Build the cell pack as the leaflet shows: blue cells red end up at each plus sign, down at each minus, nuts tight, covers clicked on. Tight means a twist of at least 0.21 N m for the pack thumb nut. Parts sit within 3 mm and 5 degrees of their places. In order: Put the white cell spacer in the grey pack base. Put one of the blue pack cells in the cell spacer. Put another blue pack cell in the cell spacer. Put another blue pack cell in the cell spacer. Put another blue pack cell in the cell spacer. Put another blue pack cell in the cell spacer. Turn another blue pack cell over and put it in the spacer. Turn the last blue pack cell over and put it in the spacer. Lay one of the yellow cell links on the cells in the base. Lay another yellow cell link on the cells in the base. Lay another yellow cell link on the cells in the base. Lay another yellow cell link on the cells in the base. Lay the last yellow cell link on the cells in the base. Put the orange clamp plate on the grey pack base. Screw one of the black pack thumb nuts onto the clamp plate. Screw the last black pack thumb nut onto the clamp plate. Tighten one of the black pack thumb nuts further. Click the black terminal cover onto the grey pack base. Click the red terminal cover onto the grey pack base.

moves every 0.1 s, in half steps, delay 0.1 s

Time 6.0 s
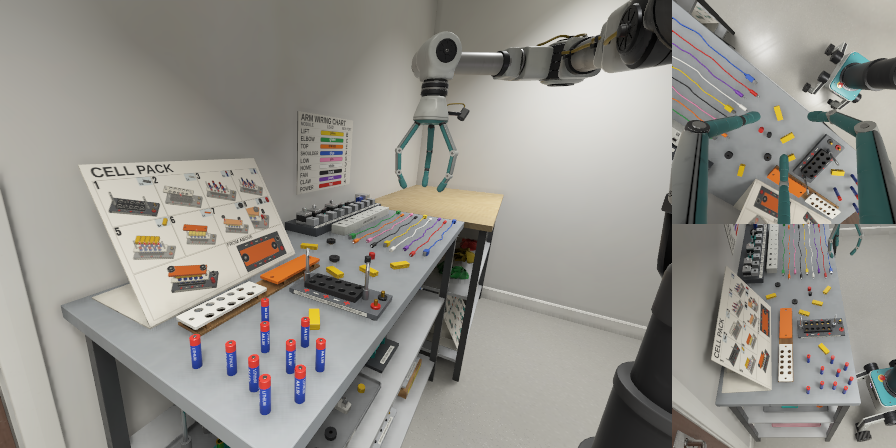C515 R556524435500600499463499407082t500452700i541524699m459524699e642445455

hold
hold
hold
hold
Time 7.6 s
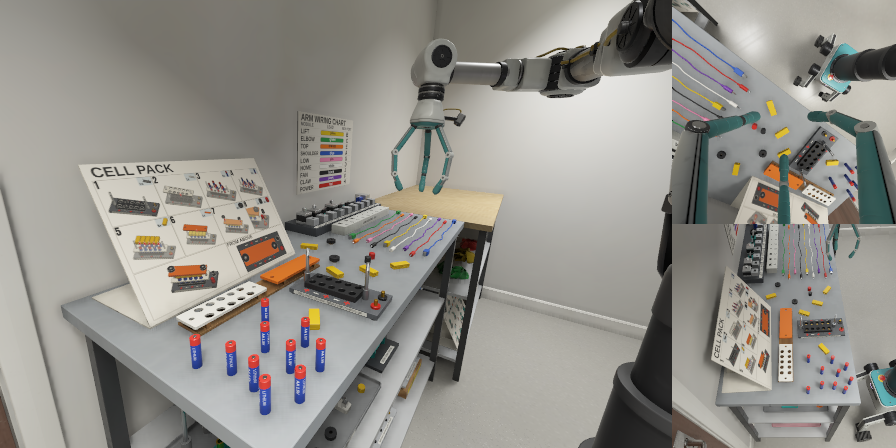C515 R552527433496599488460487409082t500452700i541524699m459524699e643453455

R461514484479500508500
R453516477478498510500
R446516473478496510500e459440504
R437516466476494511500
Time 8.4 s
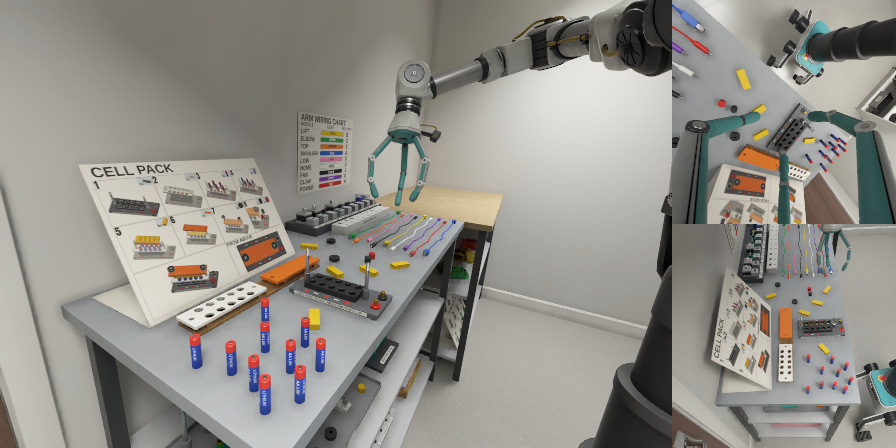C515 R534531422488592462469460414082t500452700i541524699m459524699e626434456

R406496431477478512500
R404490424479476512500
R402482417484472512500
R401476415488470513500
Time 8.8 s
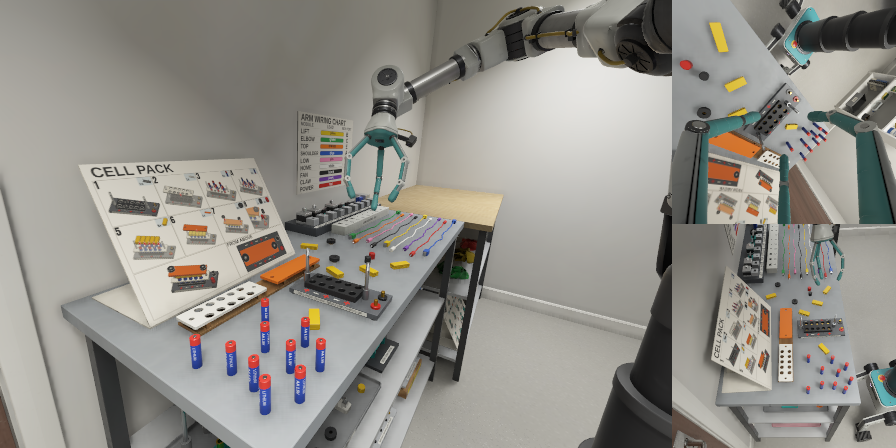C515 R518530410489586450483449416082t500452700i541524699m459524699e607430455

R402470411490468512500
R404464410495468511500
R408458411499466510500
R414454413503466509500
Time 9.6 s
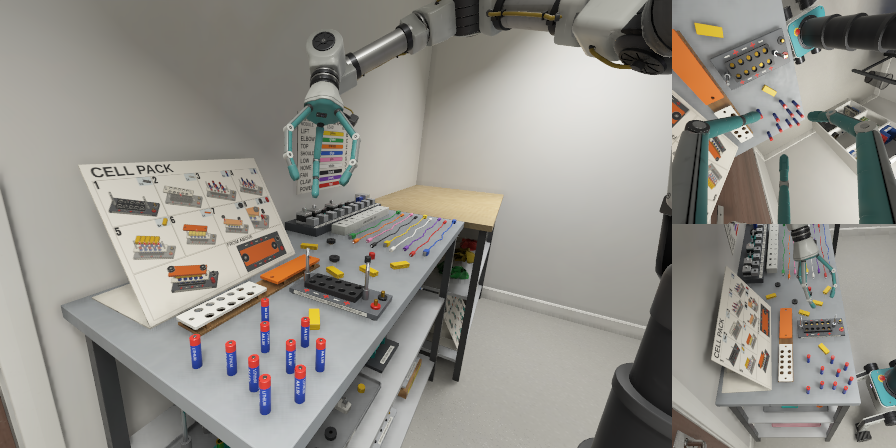C515 R491518386500586449517449415082t500452700i541524699m459524699e574423444

R438444443523472507500
R444442451525474506500
R447442461525478506500
R452442473527480506500
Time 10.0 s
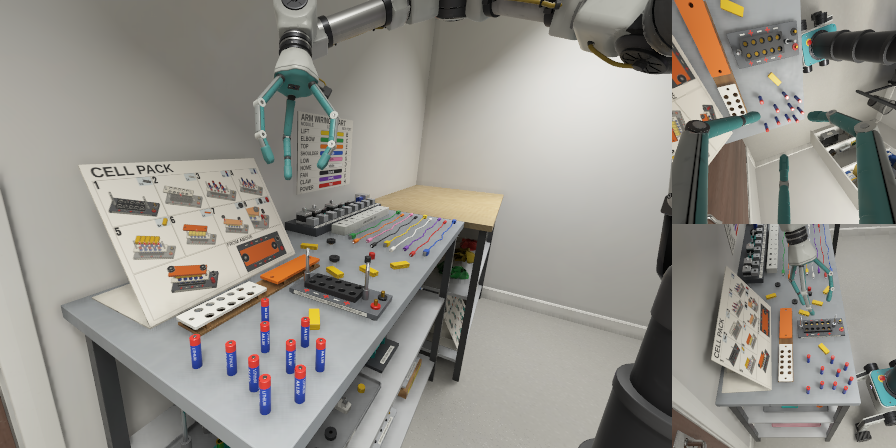C515 R482510377505592460533461414082t500452700i541524699m459524699e562419434

R455442482527484506500e484536504
R458440487530486505500
R460438488531486501500e502480501
R457440489533486495500e420546448
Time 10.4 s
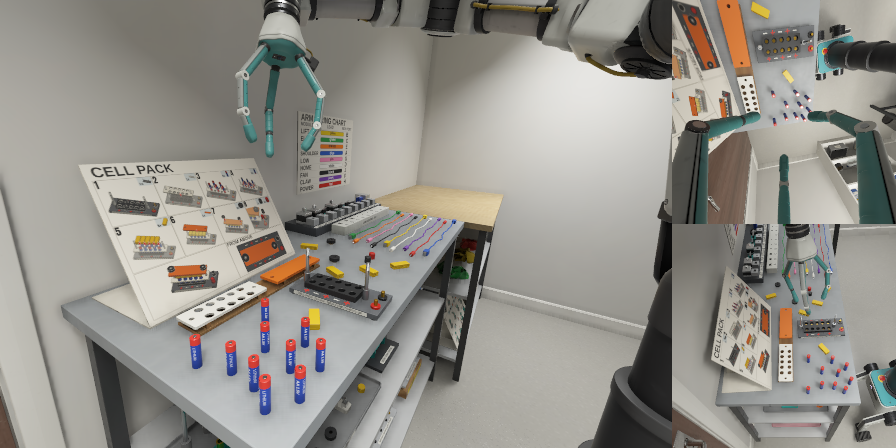C515 R475502376500596471541474413082t500452700i541524699m459524699e557428434

R455440490536486492500e413526436
R454444492538488487500e411512422
R454440492539490483500e396550418
R456446493538494478500e380576413
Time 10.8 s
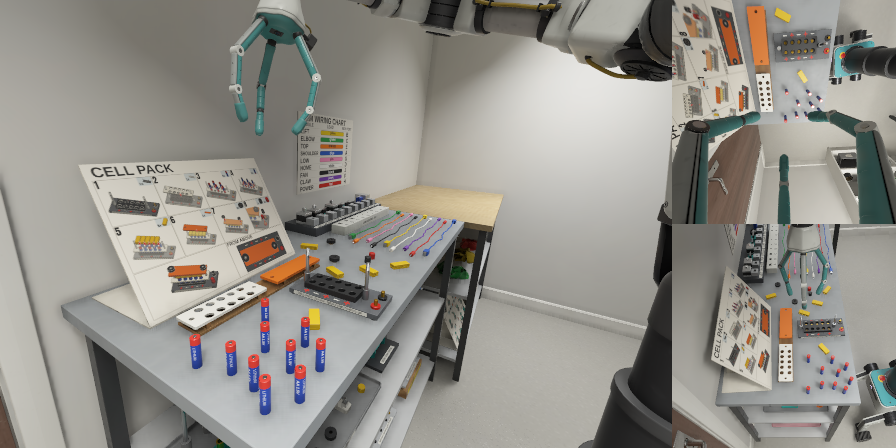C515 R472495378491598480547487413082t500452700i541524699m459524699e557428434

R455444490539494476500
R457448491539494474500
R457452489538496472500
R460456488537496469500
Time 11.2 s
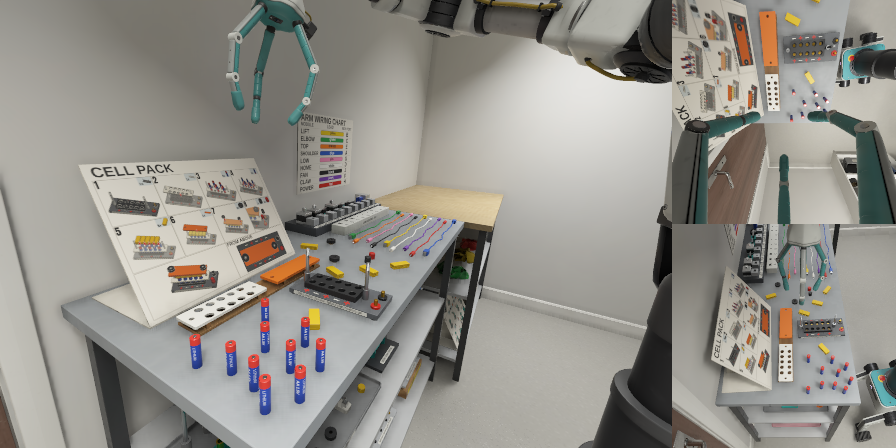C515 R470490379486598485548493413082t500452700i541524699m459524699e557428434

R462466486
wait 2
R463470484
R463478484
R463488484
R463504484
R463524484e499524504
R463532484
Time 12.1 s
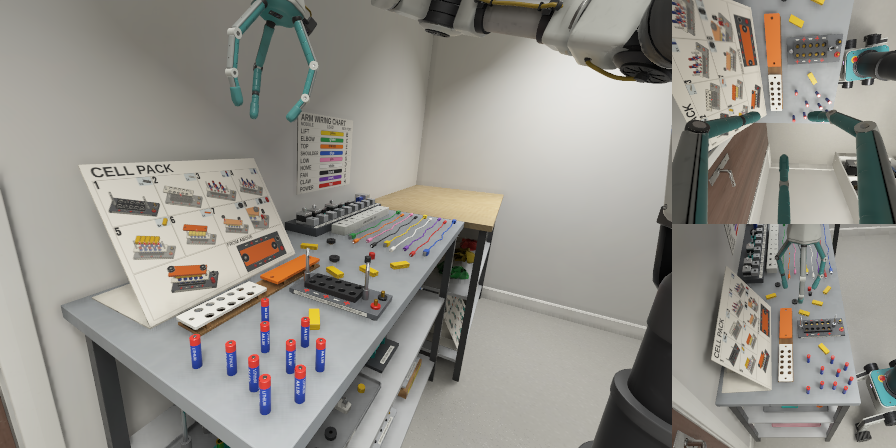C515 R469489379485598486548495413082t500452700i541524699m459524699e557427433

hold
hold
hold
hold
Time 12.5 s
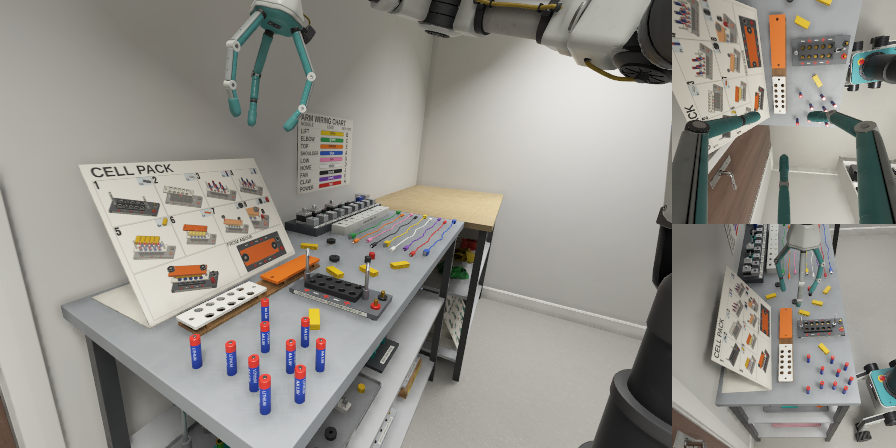C515 R468493380483598489549499413082t500452700i541524699m459524699e557428434

R471502479
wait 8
R501498496500500500500
R505498504502500501500
R511496520504502499500
R522494544508502500500
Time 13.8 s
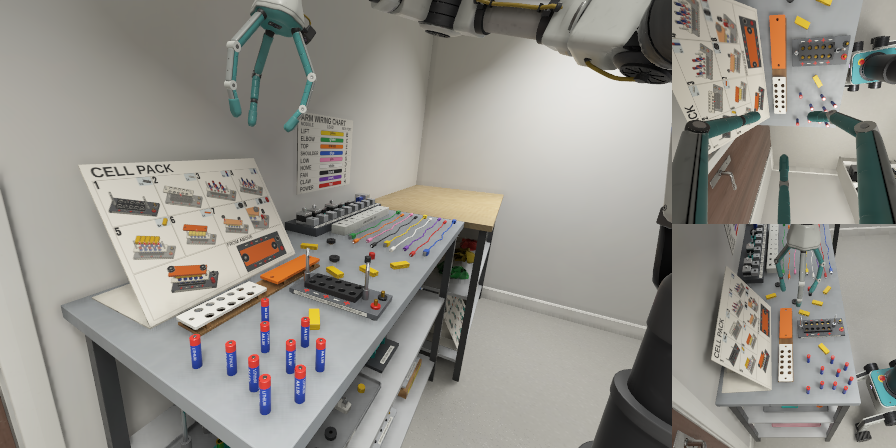C515 R469493381483598490549499413082t500452700i541524699m459524699e558427434

R534492573513504500500
R549490599515506498500
R567488623520508498500
R584488641522510496500
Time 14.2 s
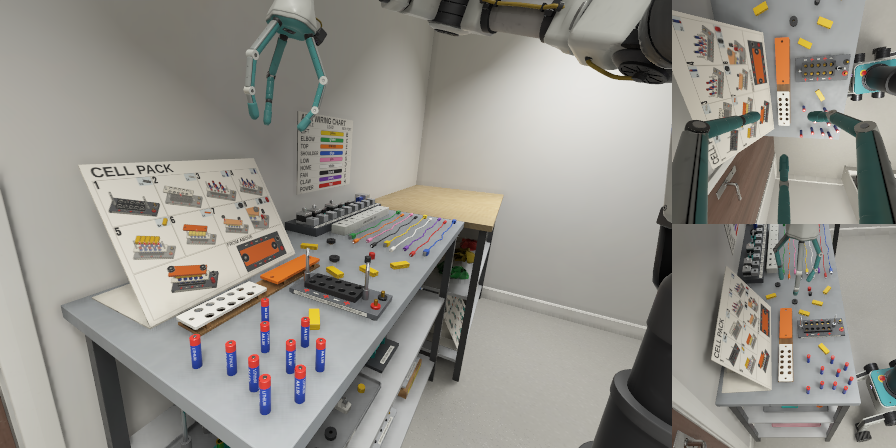C515 R475492396483599498546506411082t500452700i541524699m459524699e567425439

R603488655523512494500
R622492661521514492500
R641498661520514489500e640494549
R656506653519514487500e649504546
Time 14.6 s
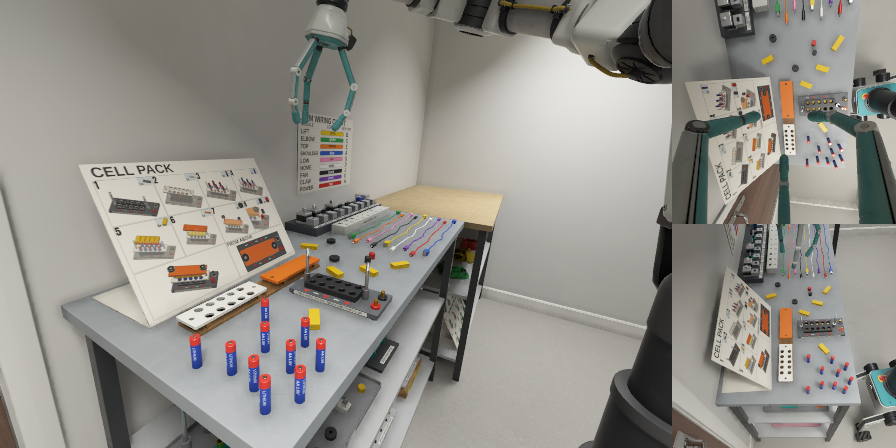C515 R490491420486599509541514410082t500452700i541524699m459524699e581423446

R668516640515514486500e657520542
R675530619510512486500e658538536
R675544596504510487500e656554529
R669556569500506485500e650570523
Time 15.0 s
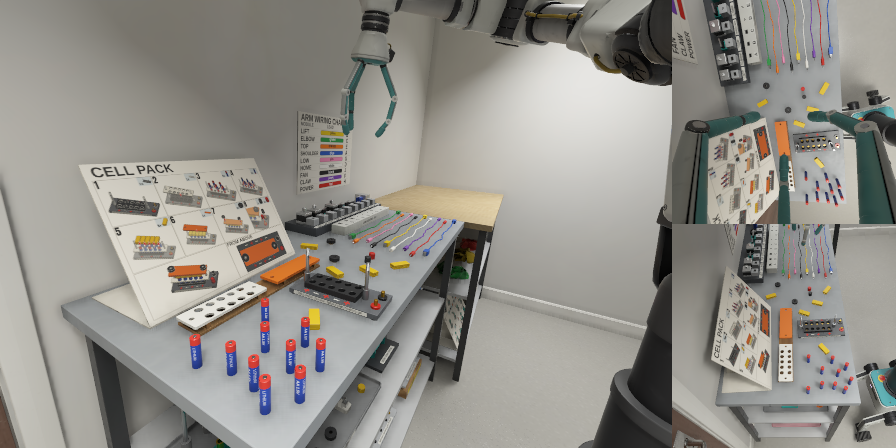C515 R521495445493598517535518408082t500452700i541524699m459524699e612427454

R658568543496502486500e637588517
R643576517493498487500e620600510
R625580495488496490500e606610503
R604580474488492492500e589614498
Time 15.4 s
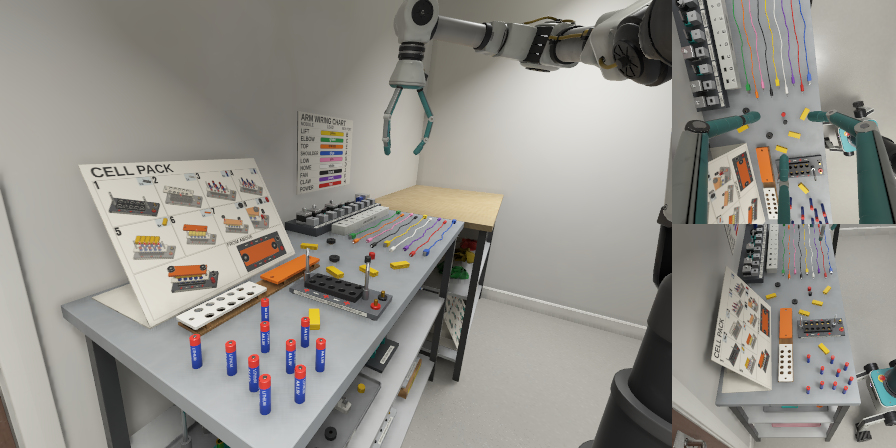C515 R543505451499599514535514408082t500452700i541524699m459524699e629437456

R584578459487490494500e575614494
R566572449487488496500e557608490
R548564446486486498500
R535554446488486498500e533596487
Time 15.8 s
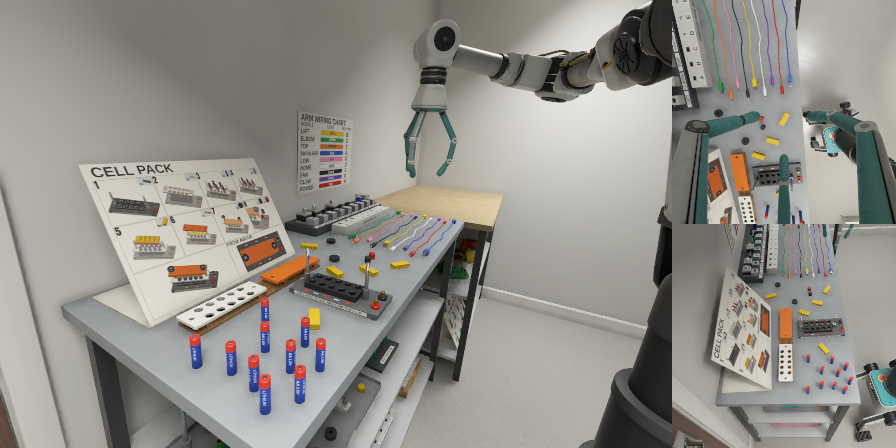C515 R557518444501600507541506409082t500452700i541524699m459524699e642455455

R524544449489488501500e521586488
R514532454491488501500e512576489
R509524465e511560491
R505512476496494501500
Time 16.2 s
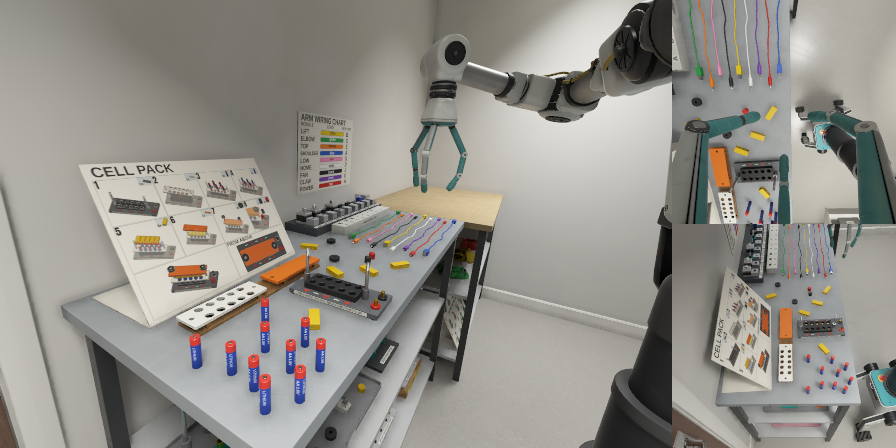C515 R561525437500600501547501412082t500452700i541524699m459524699e646467454

hold
hold
R499498496
hold
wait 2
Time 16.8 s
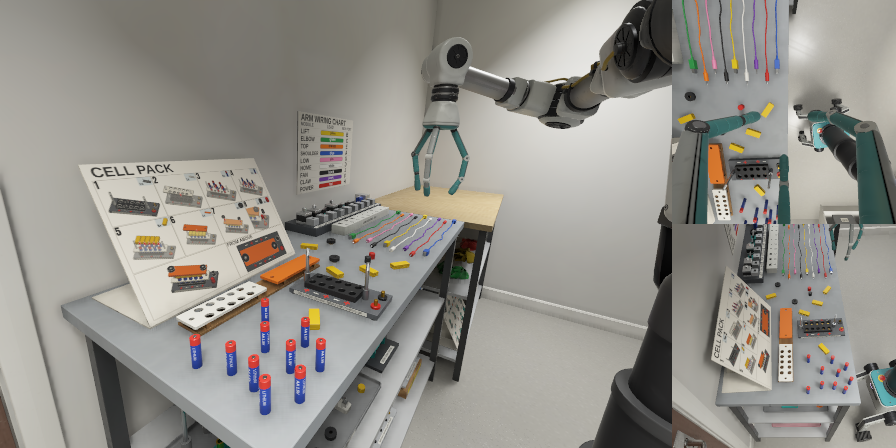C515 R562527435500600500549500413082t500452700i541524699m459524699e646471453

hold
R497500495500502500500
R495502494497502501500e499522496
R492504493493504502500e504530495
R488506492491506503500e500538494
R485510489489506503500e495542494
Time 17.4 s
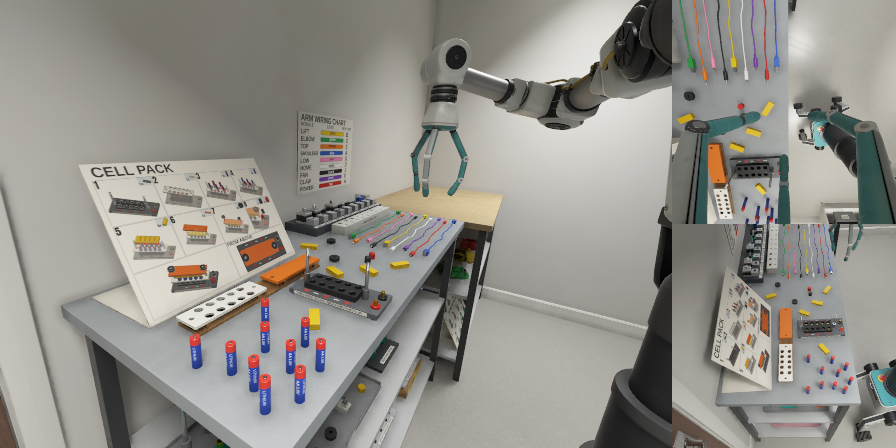C515 R561527434499600497547498412082t500452700i541524699m459524699e646472453

R481512488488508505500e496548492
R476514484486508504500e492550493
R472516481482508505500e488552492
R465518477480508504500e483556493
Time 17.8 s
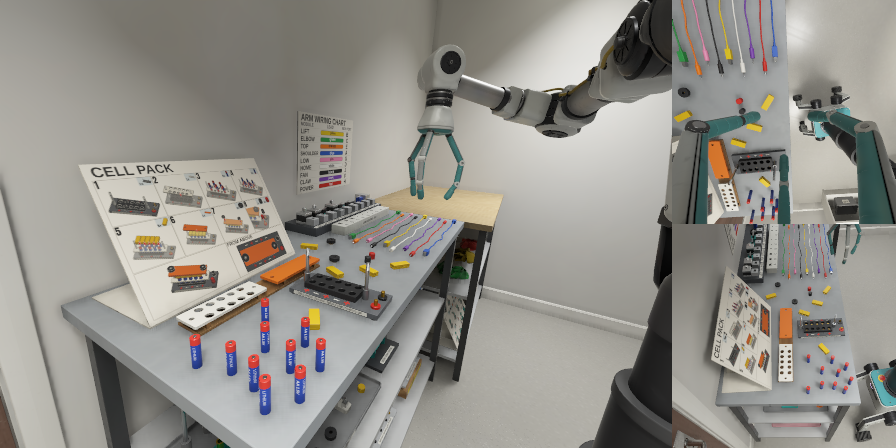C515 R558530432497600491544493410082t500452700i541524699m459524699e645476453

R458518472477508506500e477558493
R451518468477508506500e471560493
R447518463477506507500e465560491
R440516456475506507500e459558491
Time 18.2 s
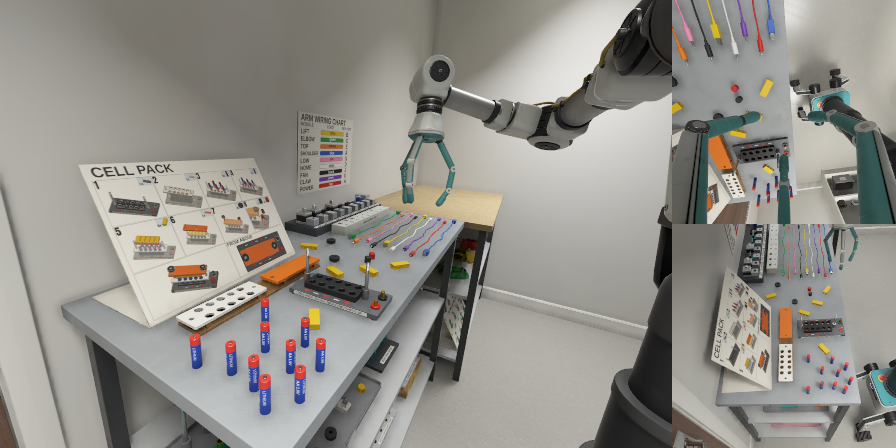C515 R551533428494597478540483410082t500452700i541524699m459524699e641484452

R431514452474504504500e445554494
R425512445474502504500e437550493
R418508439474500504500e428544495
R414504434475498505500e422538495
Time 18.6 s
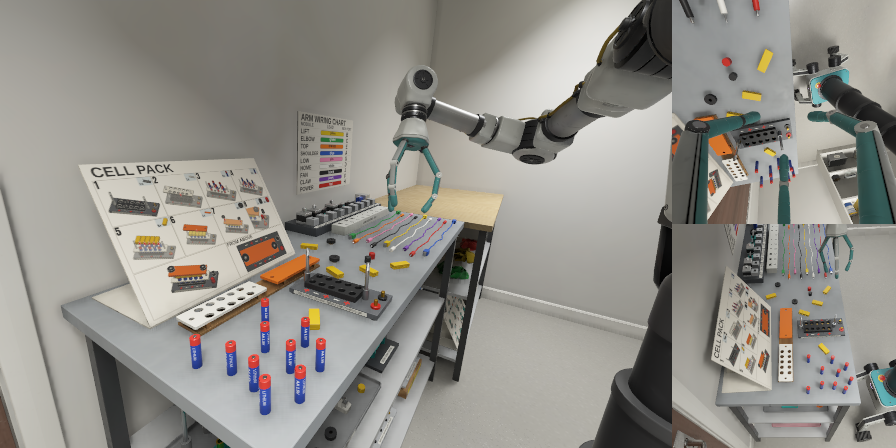C515 R538535418491592463539469413082t500452700i541524699m459524699e629496451

R410500426476496503500e414530494
R407494423479494502500e406522494
R404490418481492500500e397512493
R403484414485490502500e392506492
